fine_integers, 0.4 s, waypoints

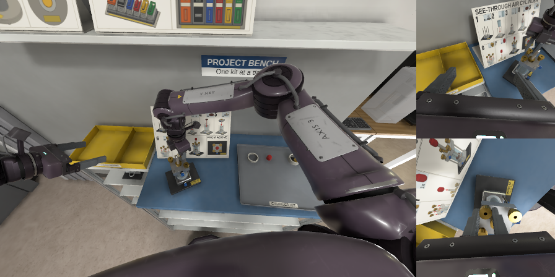R 503 38 174, 0 0 -100, -90 -43 0, 23. L 477 332 309, 61 -54 -57, -67 -75 0, 110. Base. Camera 131 -10 704, 64 -13 -76, -19 -98 0
50317,3817,17404,-26571,16709,60,2254,47709,33180,30939,23627,-9009,12301,11000,0,0,0

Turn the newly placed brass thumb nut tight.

50446,3642,17425,-16704,26587,7,0,47696,33156,30903,23633,-9008,12294,11000,5,-4,-1
